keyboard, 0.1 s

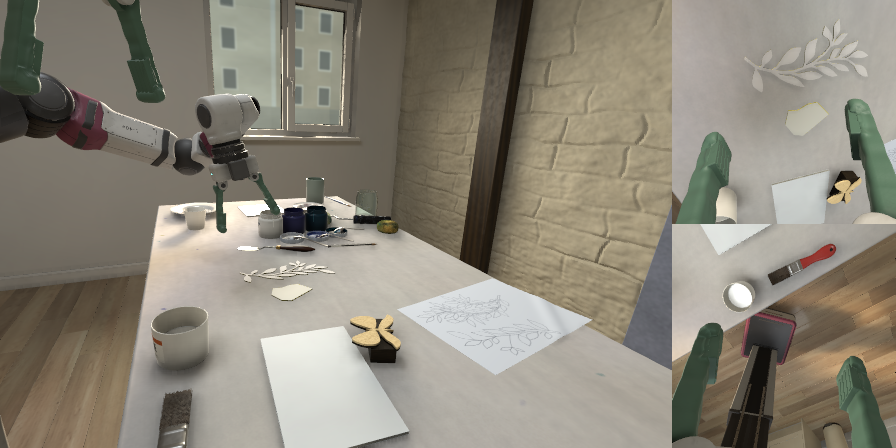R -212 -20 338, 0 100 0, -37 0 -93, 100. L -172 204 718, 24 97 3, 84 -23 49, 100. Camera 346, 1 28 96, 100 -4 0

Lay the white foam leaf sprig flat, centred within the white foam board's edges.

L> f8 j1 x40
